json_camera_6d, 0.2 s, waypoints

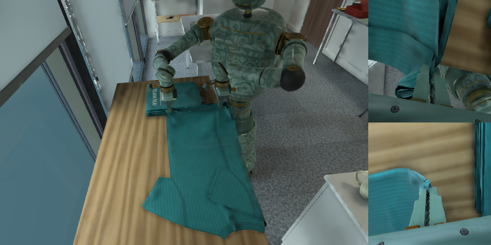R -75 -67 1070, 4 74 68, -11 -67 73, 3. L 188 -92 1081, 5 73 68, -10 -67 73, 5. Base. Camera 1617, -4 -74 -68
{"right": {"position": [-0.075, -0.067, 1.070], "rotation": [-0.994, 0.101, -0.050, -0.105, -0.670, 0.735], "gripper": 0.003}, "left": {"position": [0.188, -0.092, 1.081], "rotation": [-0.994, 0.105, -0.037, -0.098, -0.672, 0.734], "gripper": 0.005}, "base": [0.000, 0.000, 0.000]}

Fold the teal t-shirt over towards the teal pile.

{"right": {"position": [-0.077, -0.064, 1.085], "rotation": [-0.994, 0.101, -0.050, -0.105, -0.670, 0.735], "gripper": 0.005}, "left": {"position": [0.187, -0.088, 1.095], "rotation": [-0.994, 0.105, -0.036, -0.097, -0.671, 0.735], "gripper": 0.000}, "base": [0.000, 0.000, 0.000]}
